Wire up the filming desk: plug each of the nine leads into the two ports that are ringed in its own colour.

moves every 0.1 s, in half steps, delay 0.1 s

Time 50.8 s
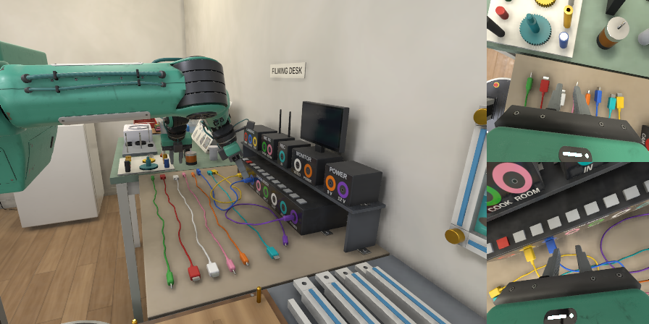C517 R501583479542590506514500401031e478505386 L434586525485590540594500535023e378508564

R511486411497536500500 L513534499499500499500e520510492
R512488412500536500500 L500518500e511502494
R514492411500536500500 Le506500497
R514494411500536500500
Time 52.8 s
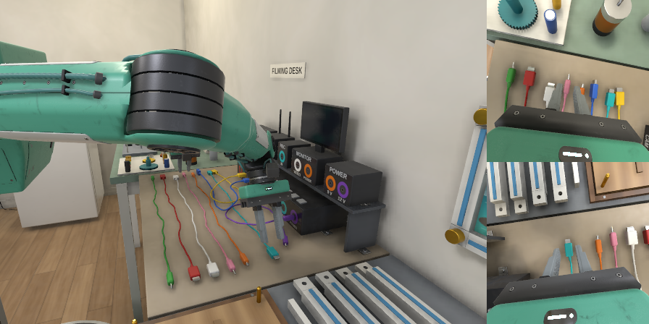C517 R516593393515590460407500464031e480509333 L440593525485591539594500535023e383510562

hold
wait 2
L499498499
R499498501
R497498503
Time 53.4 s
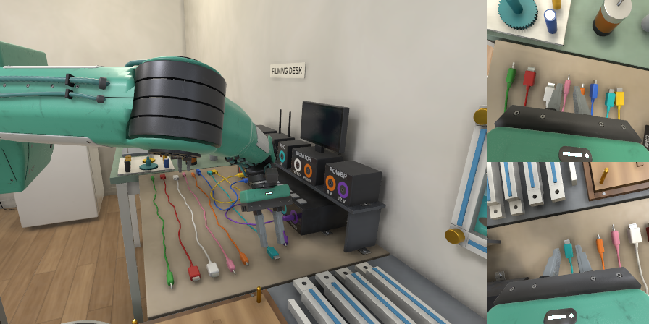C517 R516594393515590460406500465031e480509333 L440593525485591539594500535023e383510562

hold
hold
hold
R499512499503502500500 L497512500500502500500
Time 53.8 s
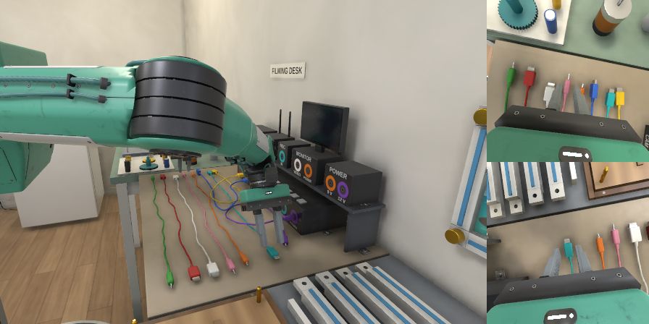C517 R516594394515590460407500465031e480509333 L440593525485591539594500535023e383510562

R497524500503504500500 L497524503
R497528500 L497526503
R499522501 L497522500
R497512500 L497512500
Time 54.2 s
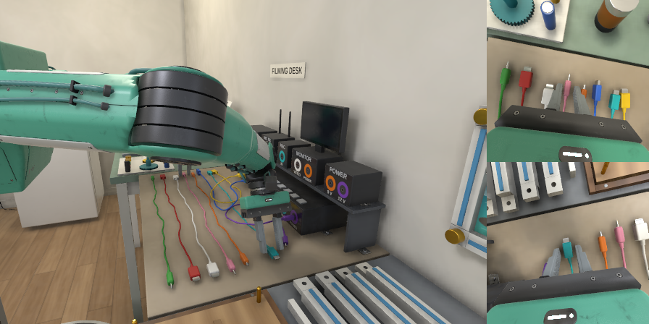C517 R516599394514591460406500466031e480511334 L440598525485591539594500535023e383512562

R499502499 L499504499
hold
hold
R499502499500502500469 L499504499500500500477
hold
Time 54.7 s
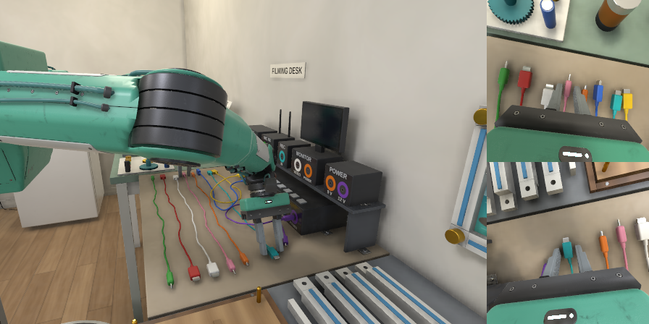C517 R516599394514591460406500466031e480512335 L440599525485591540594500535022e384513562

hold
hold
R501492499501496499500 L500494500500504500500
R500474500501490499500 L500476500500510500500
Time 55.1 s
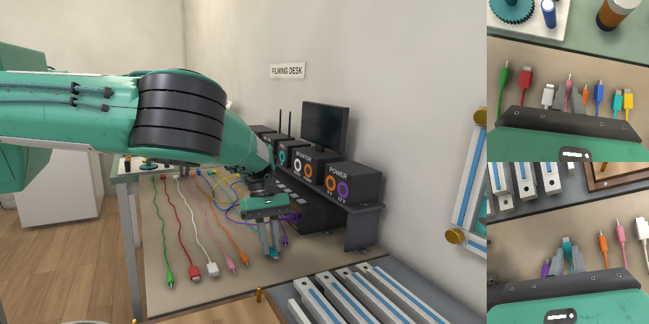C517 R515599394514591460406500467017e480512335 L439599525485591540594500535012e384513562

R500456503500480500500 L506456500500520500500
R499448504500472500500 L511448497500528500500
R500450508500468500500 L521450499500532500500
R504458513500464500500 L530456499500536500500
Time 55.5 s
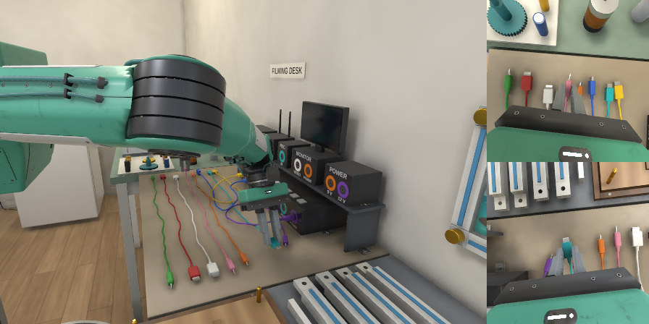C517 R516592395519591463411500454017e480508332 L441591525491591541598500521012e382509563

R504462516500464500500 L535462499500536500500
R504464516500464500500 L534464498500536500500
R504464516499464499500 L534464495501538499500
R501466516499464499500e496474493 L533468490501538499500
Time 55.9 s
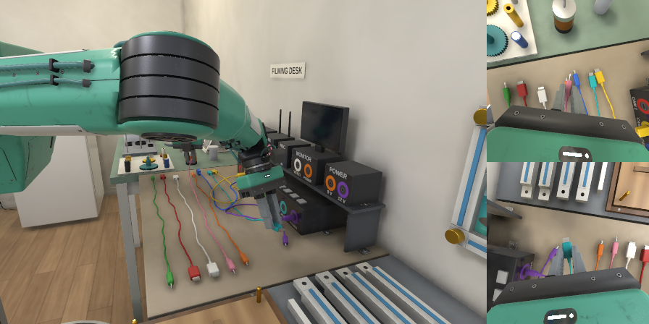C517 R517583398528591469427500432017e479503329 L449583525502591542600501494012e382504562

R500470517500464500500 L536472482500536500500
R500476517500462500500 L537478472499536499500
R498484518500462500500 L539484462499536499500
R494488520500464500500 L539488451500538500500
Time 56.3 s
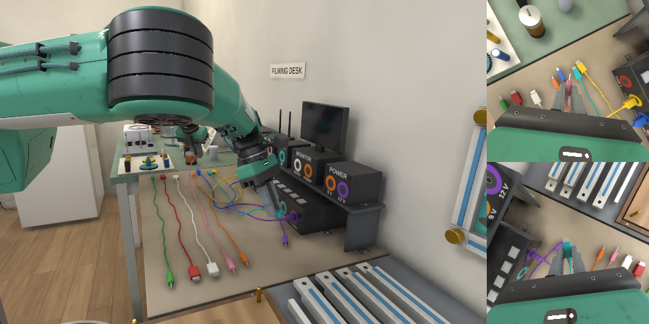C517 R518577402536591478449500414017e478498327 L457577521514591540594500466012e384501561

R491494523501464499500 L540494441500538500500e541494476
R491498523501464499500 L542500431500536500500e550492468
R491502523500464500500 L543504427500536500500
R490504524500464500500 L542504425499536499500
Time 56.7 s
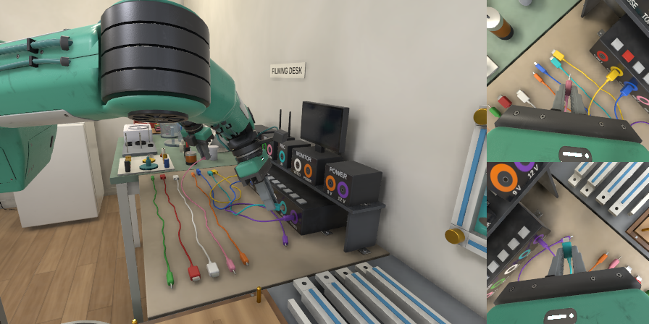C517 R517576407541591489474500403017e477498325 L466576509524591535581500441012e392499556

R488502525500464500500 L542502425499536499500
R487504524500462500500 L540504427500538500500
R487506527500462500500 L545506425500538500500
R490508532500464500500e504502510 L552510424499536499500
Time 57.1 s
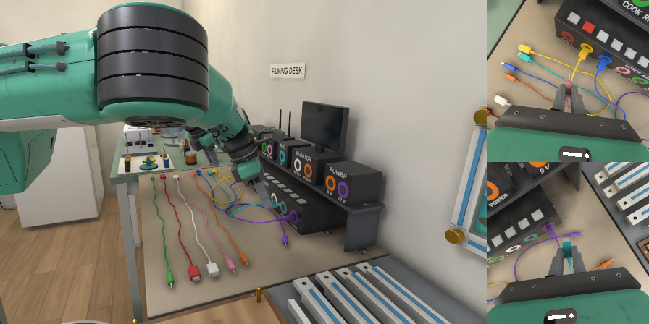C517 R515577412542591501502500400017e477499324 L475577493533591526562501421012e402500549

R494518548500466500500e510502527 L562520426499532499500
R496532568500470500500 L570532434500526497500
R503544575500476500500 L571540450501520499500
R516544568500484500500 L567540471500512500500
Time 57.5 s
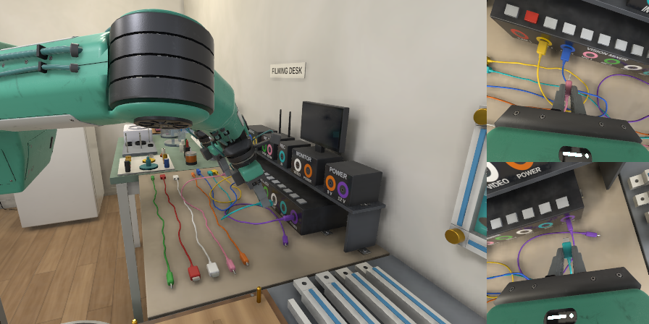C517 R513582423540591512528500404017e479500329 L489582477539591518541500409012e414504538

R525538548 L554536489499506499500
R527530527501498499500 L538528502
R520518512 L521518507
hold
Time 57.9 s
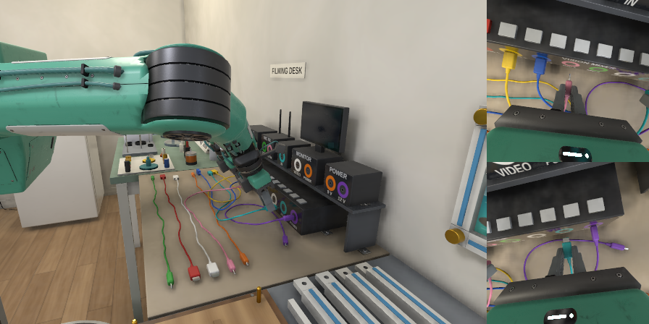C517 R518591434539591515535500406017e481506340 L501590473540591515535500406012e420510531

hold
hold
L499498501
hold
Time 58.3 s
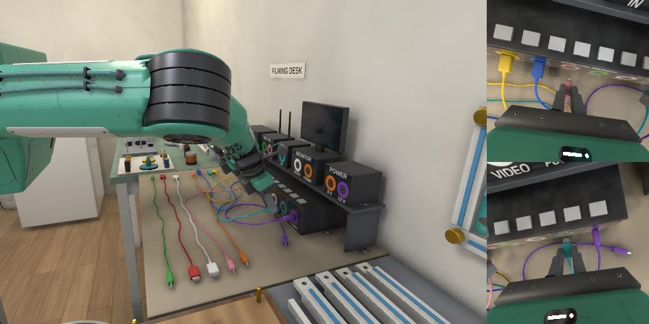C517 R520592434539591515535500406017e481506341 L502591473540590515535500406012e420511530

hold
hold
hold
hold
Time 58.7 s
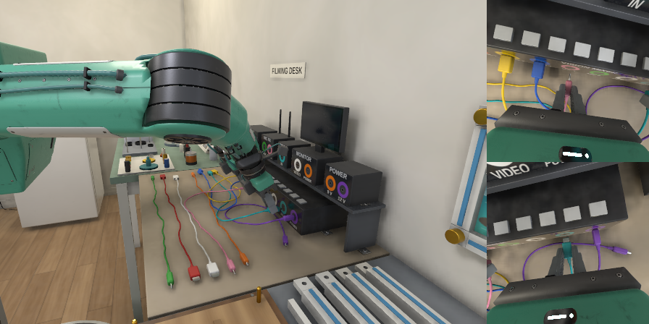C517 R520592434539591515535500406017e481506341 L503591473540590515535500406012e420511530

hold
hold
L497498503500502500500
L500498506499504501500
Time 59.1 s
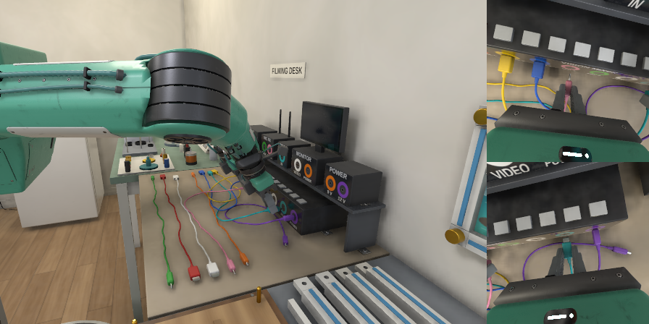C517 R520592434539591515535500406017e481506341 L503591473540590515535500406012e420511530

L504498507
L506498506
L508498503
L508498503
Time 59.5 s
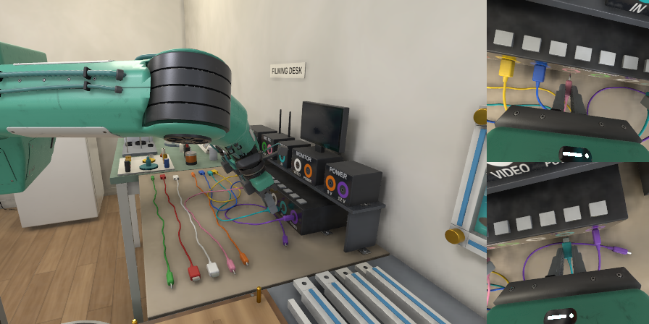C517 R520592434539591515535500406017e481506341 L504592475539591514534500406012e420511531

L508498503
L508498506
L510498504
L511500506
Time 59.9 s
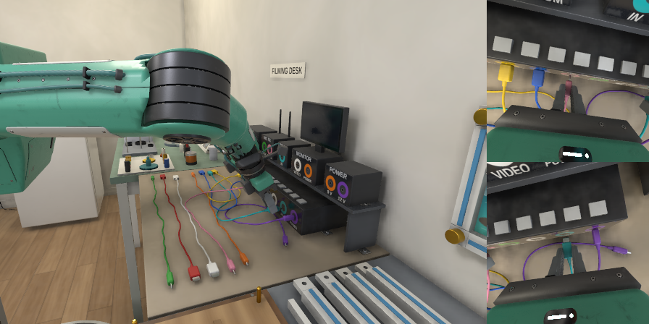C517 R519592434539591515535500406017e481506341 L506591475539591514534500406012e420511530

L511500506
L511500506
L513500507501500499500
L517500509
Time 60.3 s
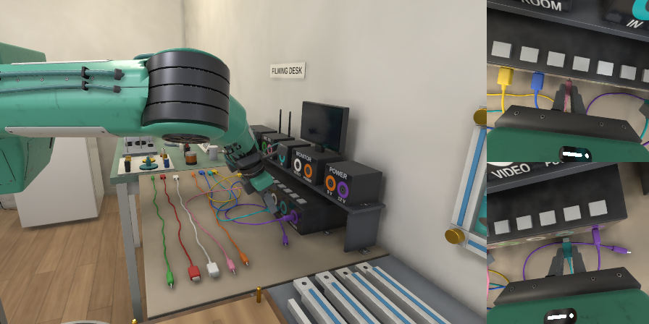C517 R519592434540591515535500406017e481507341 L508591476539591514534500406012e421511529

L518500510
L517500509
L521500510
L527500513
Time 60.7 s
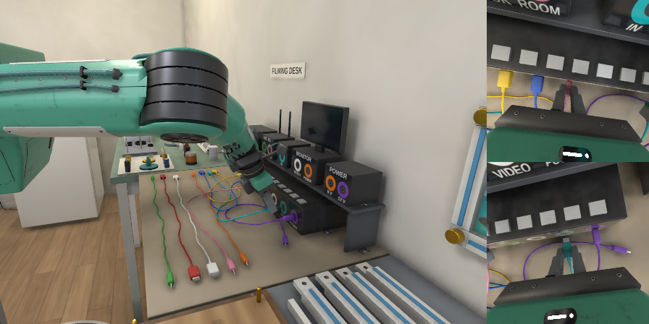C517 R519591434540591515535500406017e481507341 L508591476538591514534500406012e421512528

L531500514
L501500501500500497500
hold
hold
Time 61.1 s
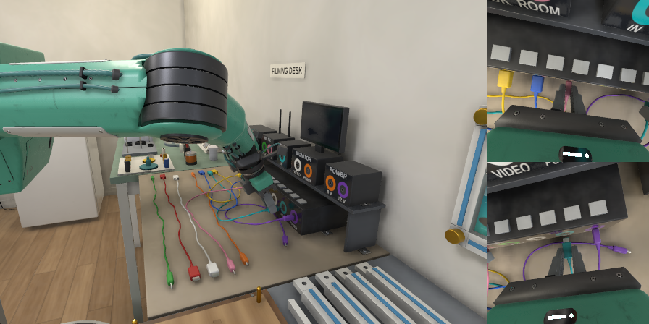C517 R520592434539591515535500406017e481507341 L508591476538592514534500406012e422512528

hold
L504500501
hold
L503500503501500496500
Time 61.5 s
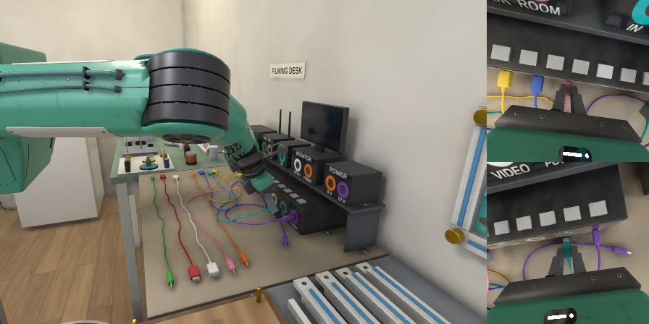C517 R519592434539591515535500406017e482507341 L508591476538591514534500406012e421512529

L501500501
hold
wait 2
R501498501
R506498503
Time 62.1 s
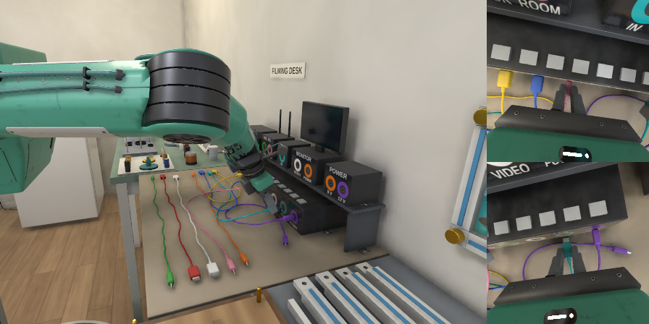C517 R520592434539591515535500406017e481506341 L508591476539591514534500406012e421512529

R507498504
R507498504
R508498506
R510498504
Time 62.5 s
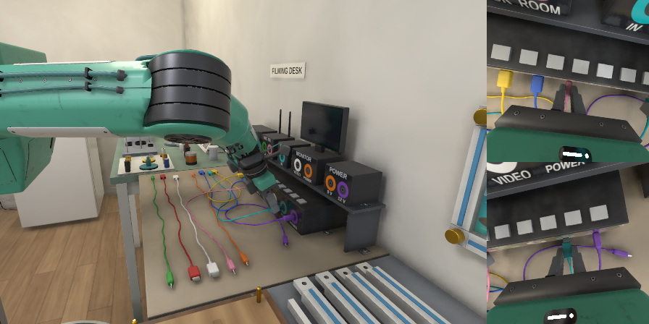C517 R521592435539591515535500406017e482507342 L508591476539591514534500406012e421512529

R513498504
R514498506
R517498506500500497500
R521498507
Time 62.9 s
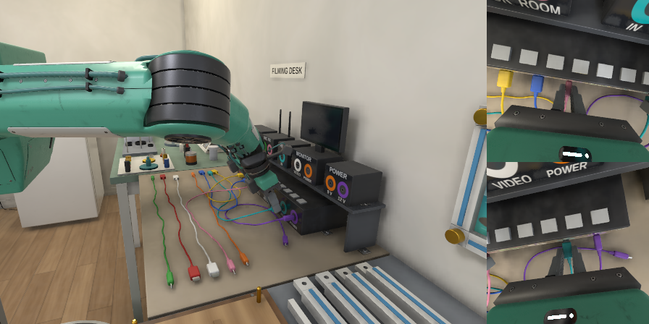C517 R522592435538591514535500406017e482507343 L508591476539591514534500406012e421512529

R525498509
R527500510
R500500500500500500500
R500500500503500497500
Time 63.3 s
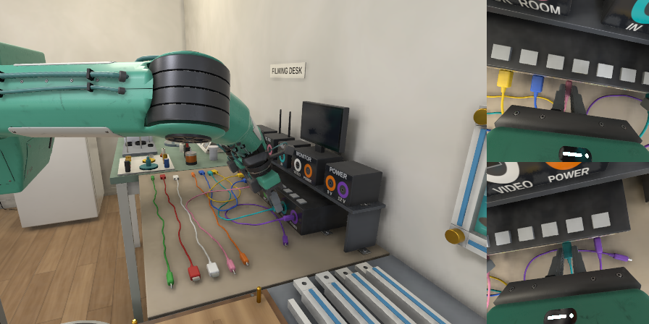C517 R523592436538592514535500406017e482507344 L508591476539591514534500406012e421512529

hold
hold
hold
hold
R500498503500500497500
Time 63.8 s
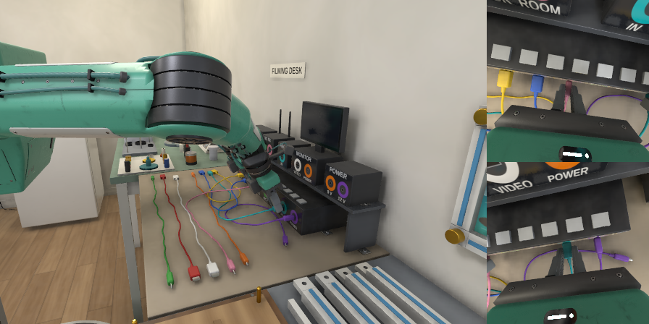C517 R523592436538591515535500406017e482507343 L508591476539591514534500406012e421512529

R499498501
hold
hold
L497498500
hold
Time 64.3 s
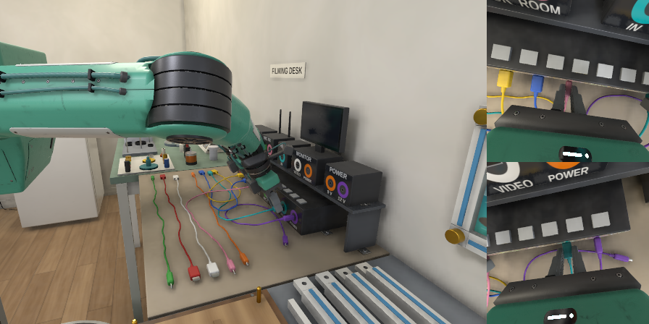C517 R523592436539591515535500406017e482507343 L508591476539591514534500406012e421512529

hold
hold
R499498501500500500510 L497498500500500500522
R499498501500500500509
hold
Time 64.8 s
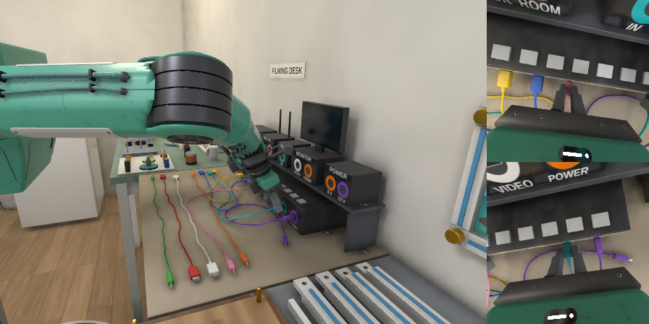C517 R523592436539591515535500406027e482507343 L508591476539591514534500406018e421511529

hold
R493492499 L496492499500498500500
R486474494500506500500 L489478497500494500500
R473460484501514499500 L476464498500488500500
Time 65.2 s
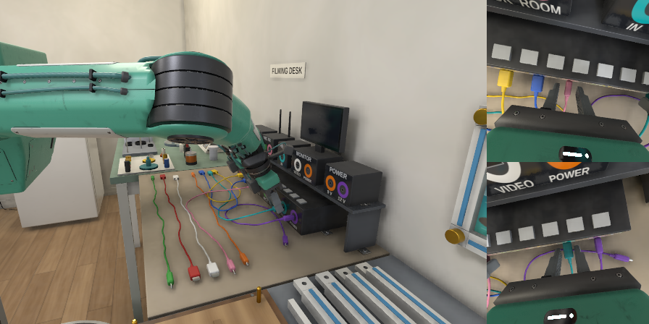C517 R523592436539591515535500406026e482507343 L508591476539591515534500406034e421511529

R456458467501524499500 L457458511500478500500
R447464451500532500500 L443464522499470499500
R444476443499536501500 L437476530499466499500
R444484440499538501500 L435484536500464500500
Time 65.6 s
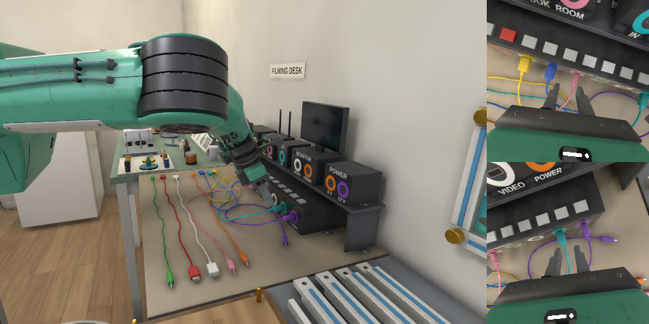C517 R515584429542590509519500402026e481502337 L500584478537591520548500412034e418506533

R443488439500540500500 L435488539501464501500
R443488439500538500500 L436490538501464501500
R441490437499538501500e492490474 L435490536500462500500
R441492437499538501500 L435490536500464500500
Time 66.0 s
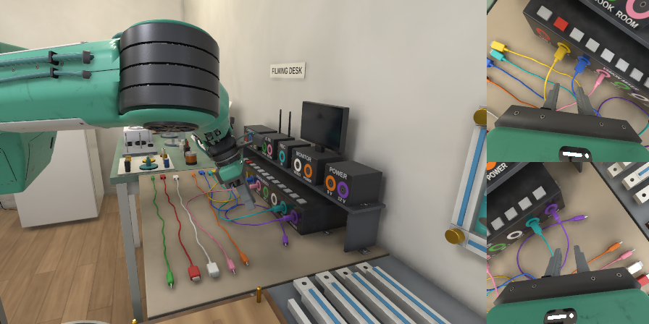C517 R503580416542590497491501400026e479501329 L486581486530591529570500429034e412504540

R441496440500538500500 L433494538500464500500
R441500440500538500500 L433498538500464500500
R441504437499538501500 L435500536501464501500
R441508437499538501500 L435502536501464501500
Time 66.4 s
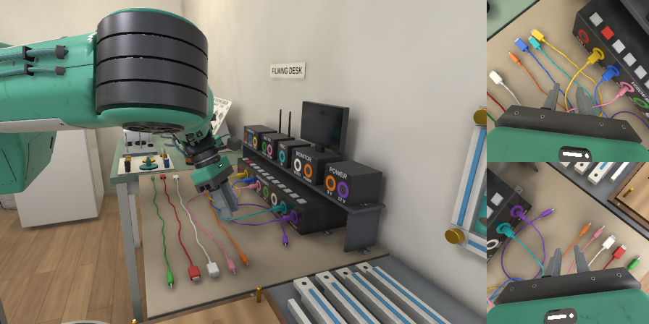C517 R491580402540590485463501407026e476500323 L472580494522591536587499451034e406503546

R443510439499538501500 L435504536500464500500
R443512439500538500500 L435508536499464501500
R441514440500538500500e489510474 L435510536499464501500
R441518440499538501500 L435512536501464501500
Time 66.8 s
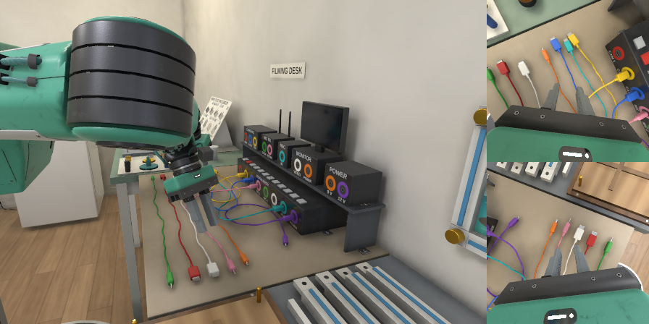C517 R479582389534591474438501422026e474503315 L458581503511591541597500476034e399505552

R443518439499538501500 L433514538501464501500
R445520441500538500500 L433516538500464500500
R452526451500536500500 L435514536500464500500
R466532466500530500500 L440518533500464500500e463508519
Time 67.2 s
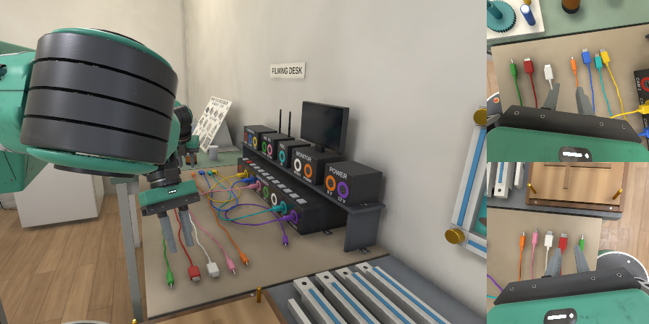C517 R467586375525591465418500443026e471507308 L444584511499591542600500503034e390507558

R482536481499522501500e501520501 L450526526501468501500
R493528493499516501500e507502507 L467530518501472501500e486518508
R497512500e506504509 L483530508500480500500e499516504
R497506500 L491530503500486500500e501524499
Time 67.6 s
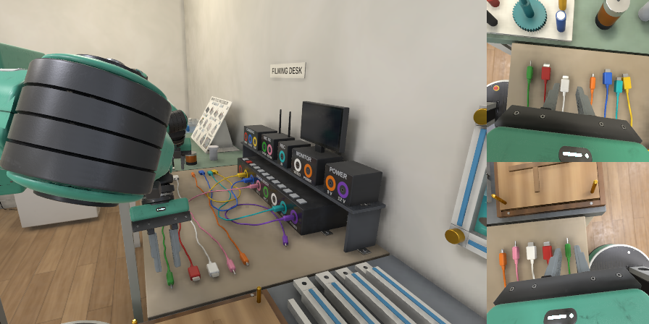C517 R462593371518591461409500458026e470510307 L434589517488590541596500527034e383509562

Le506512497
L499502499
hold
hold
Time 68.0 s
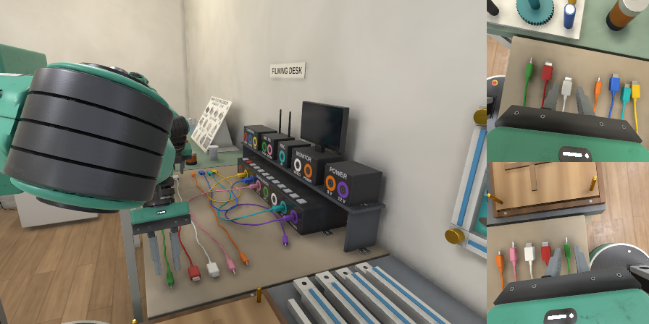C517 R462594371517590461409500459026e470512306 L433593517486590540594500533034e384512562

R500502500501504499500 L499512499
R501508501501510499500 L499524496500498500500
R501514501500510500500 L497526497
R500518503500506500500 L499522499
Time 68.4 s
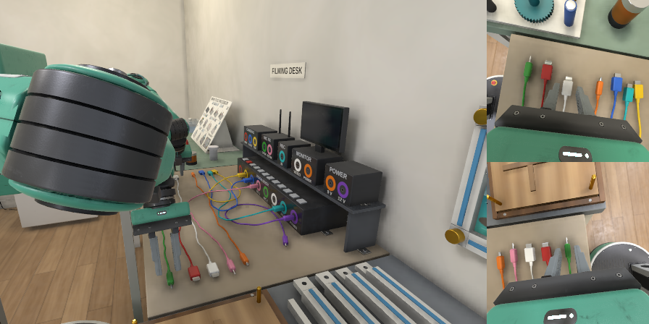C517 R462595371516591461407500462026e470513306 L433596517486590540594500534034e384513561

R499520501 L497512500
R497518500
R499510499
hold
